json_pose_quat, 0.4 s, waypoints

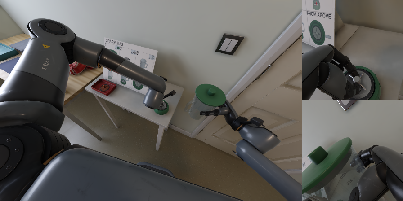R 469 -151 172, 17 95 -25, 99 -17 0, 89, tips 16 -13 121, 28 93 125, 6 91 125, -16 87 121. L 494 64 55, 15 -37 -92, -77 -63 13, 3, tips 16 -33 123, 25 -59 124, 6 -45 63, -14 -43 56. Base. Camera 122 20 576, 58 16 -80, 27 -96 0
{"right": {"position": [0.469, -0.151, 0.172], "rotation": [0.395, -0.607, -0.508, -0.467], "gripper": 0.089, "thumb": [0.016, -0.013, 0.121], "index": [0.028, 0.093, 0.125], "middle": [0.006, 0.091, 0.125], "ring": [-0.016, 0.087, 0.121]}, "left": {"position": [0.494, 0.064, 0.055], "rotation": [0.140, 0.890, -0.408, 0.150], "gripper": 0.003, "thumb": [0.016, -0.033, 0.123], "index": [0.025, -0.059, 0.124], "middle": [0.006, -0.045, 0.063], "ring": [-0.014, -0.043, 0.056]}, "base": [0.000, 0.000, 0.000]}

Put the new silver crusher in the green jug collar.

{"right": {"position": [0.469, -0.151, 0.173], "rotation": [0.395, -0.606, -0.508, -0.467], "gripper": 0.074, "thumb": [0.016, 0.008, 0.124], "index": [0.027, 0.067, 0.124], "middle": [0.006, 0.074, 0.124], "ring": [-0.017, 0.084, 0.121]}, "left": {"position": [0.495, 0.062, 0.048], "rotation": [0.156, 0.884, -0.406, 0.168], "gripper": 0.000, "thumb": [0.019, -0.040, 0.121], "index": [0.024, -0.052, 0.121], "ring": [-0.013, -0.043, 0.056]}}
